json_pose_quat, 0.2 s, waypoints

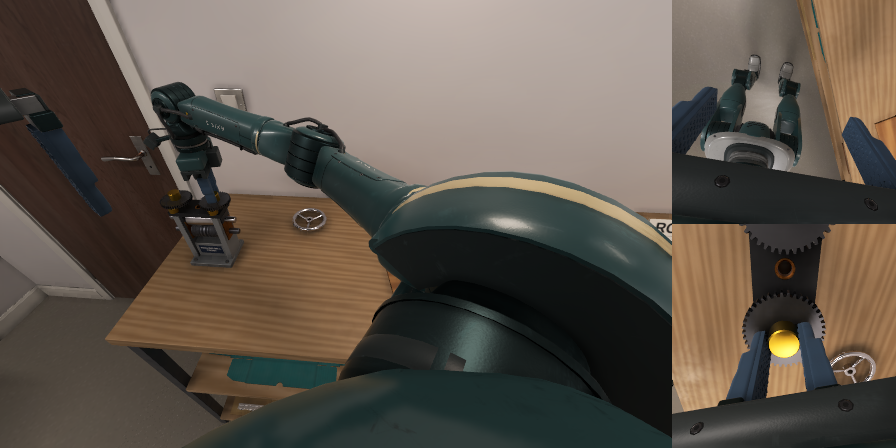R 623 -311 218, 0 -1 -100, 72 -70 1, 25. L 351 -32 445, 0 0 -100, 0 -100 0, 110. Base. Head -54 41. Camera 79 -68 574, 44 -61 -66, -81 -58 0
{"right": {"position": [0.623, -0.311, 0.218], "rotation": [0.005, 0.921, 0.388, -0.003], "gripper": 0.025}, "left": {"position": [0.351, -0.032, 0.445], "rotation": [0.000, 1.000, 0.000, 0.000], "gripper": 0.110}, "base": [0.000, 0.000, 0.000], "head": [-0.947, 0.722]}

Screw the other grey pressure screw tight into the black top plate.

{"right": {"rotation": [0.007, 0.982, 0.188, 0.001], "gripper": 0.013}, "left": {"position": [0.351, -0.032, 0.444]}}
